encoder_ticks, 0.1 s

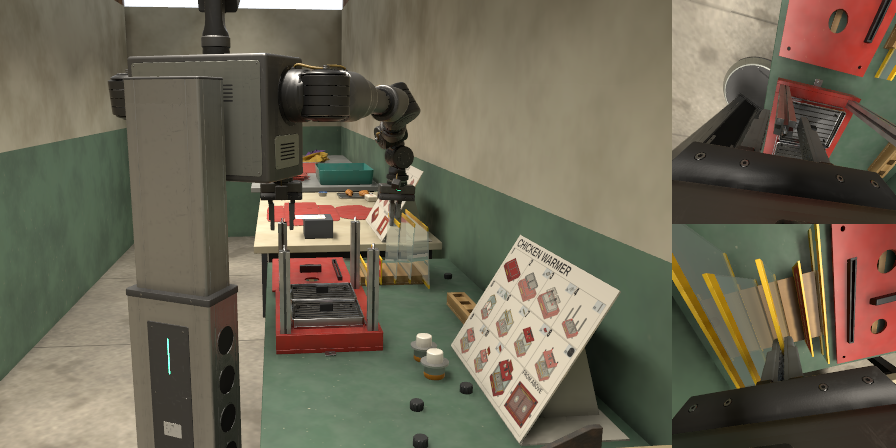R joints 89 11 -125 45 -62 26 103, 664 -242 183, -2 5 -100, -46 89 6, 4. L joints 97 -16 -110 120 -67 -5 71, 287 -38 227, 0 0 -100, 46 -89 0, 40. Torso joints 827. Base. Camera -1197 -797 566, 91 37 -20, 38 -93 0
3059,2176,631,2561,1342,2346,3216,4,3150,1867,795,3417,1280,1987,2860,40,827,0,0,2048

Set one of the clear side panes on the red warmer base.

3072,2178,634,2570,1329,2348,3217,0,3201,1899,839,3448,1271,2041,2877,40,826,0,0,2048
